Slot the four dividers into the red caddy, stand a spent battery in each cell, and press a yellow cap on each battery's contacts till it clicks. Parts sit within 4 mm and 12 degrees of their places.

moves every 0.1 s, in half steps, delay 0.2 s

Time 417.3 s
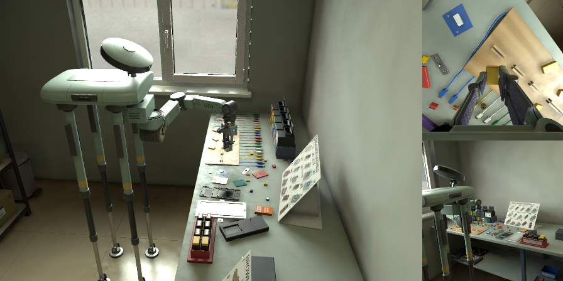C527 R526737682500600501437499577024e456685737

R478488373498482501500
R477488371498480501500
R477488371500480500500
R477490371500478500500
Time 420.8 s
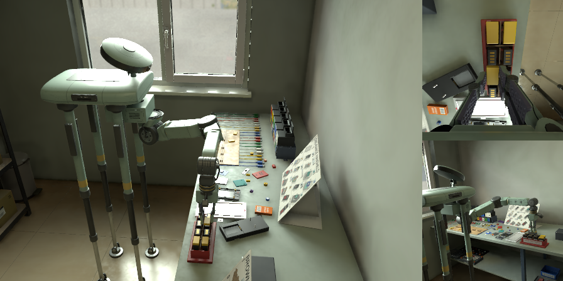C527 R498729519500600500400500509024e499671609

R498514473
R498516479
R500514489
R501514497
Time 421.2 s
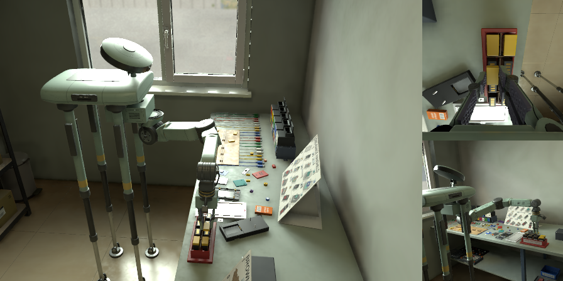C527 R498732514500600500400500508024e496673603

R500512500
R500510500
R500508500
R500506500
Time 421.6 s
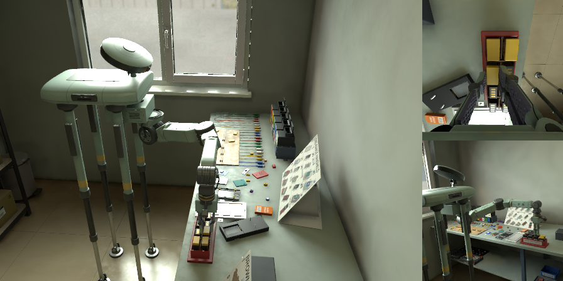C527 R498735513500600500400500508024e497675603

R500504500
hold
hold
hold
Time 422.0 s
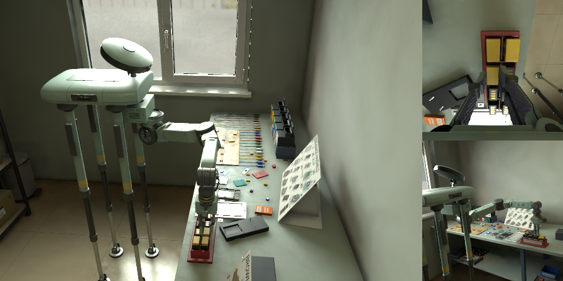C527 R498736513500600500400500508024e497675603

R500500500500500500510
hold
hold
hold
hold
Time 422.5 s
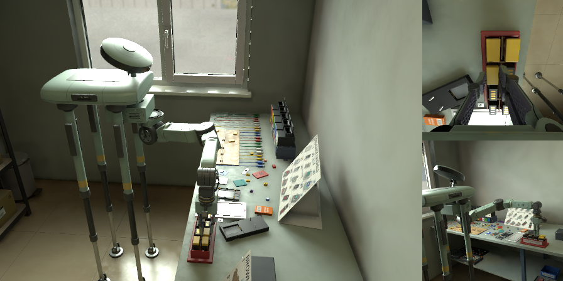C527 R498736513500600500400500508031e497675603

hold
R500494500
R500484500
R500482500
R500488500
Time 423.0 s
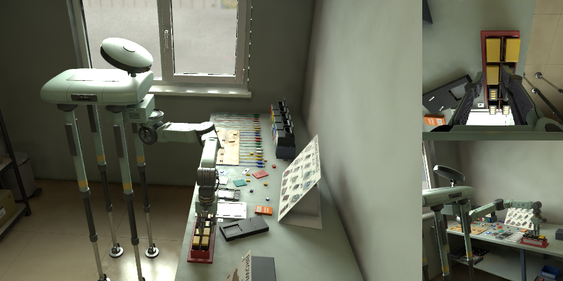C527 R498735513500600500400500508034e497674603

hold
R500498500
R500500500500500500466
hold
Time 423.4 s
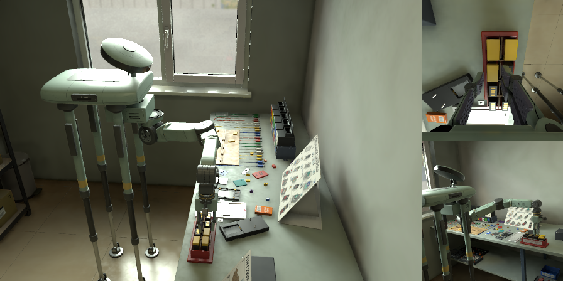C527 R498733513500600500400500508034e496674603

R500500500
hold
hold
hold
